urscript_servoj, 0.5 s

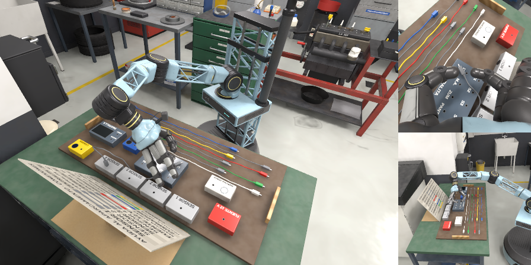R joints 10 71 94 61 -32 95 3, 693 426 105, -50 47 -73, 58 81 12, 23, tips 0 -24 158, 30 123 159, 0 22 160, -30 124 157. Torso joints 241. Base. Camera 933 887 704, -44 -58 -68, -82 56 5
servoj([0.1716, 1.2360, 1.6338, 1.0628, -0.5499, 1.6533, 0.0501])
rq_move(216)
set_thumb([0.000, -0.024, 0.158])
set_index([0.030, 0.123, 0.159])
set_middle([0.000, 0.022, 0.160])
set_ring([-0.030, 0.124, 0.157])
set_torso([0.241])
set_base([0.000, 0.000, 0.0000])

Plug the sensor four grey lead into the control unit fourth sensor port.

servoj([-0.0375, 1.2786, 1.6013, 0.7374, -0.5661, 2.0021, -0.2569])
set_index([0.030, 0.125, 0.157])
set_base([0.000, 0.000, -0.0003])
